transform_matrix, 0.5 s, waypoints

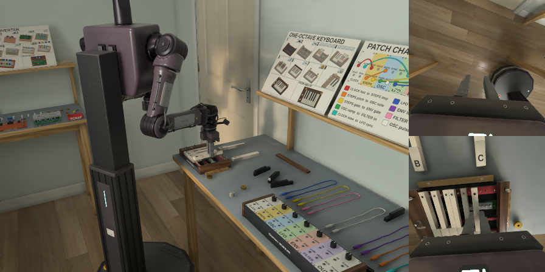R 303 -232 63, 0 0 -100, -50 -87 0, 11. L 534 358 57, 0 0 -100, -29 -96 0, 31. Base. Camera -1061 -1163 804, 76 54 -37, 56 -83 -4
right matrix: 0.865 -0.501 0.002 0.303 -0.501 -0.865 0.000 -0.232 0.002 -0.001 -1.000 0.063; gripper: 0.011
left matrix: 0.956 -0.293 0.002 0.534 -0.293 -0.956 -0.001 0.358 0.002 0.001 -1.000 0.057; gripper: 0.031
base: 0.000 0.000 0.000

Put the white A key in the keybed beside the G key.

right matrix: 0.865 -0.501 0.002 0.303 -0.501 -0.865 0.000 -0.232 0.001 -0.001 -1.000 0.059; gripper: 0.000
base: 0.000 -0.001 -0.001
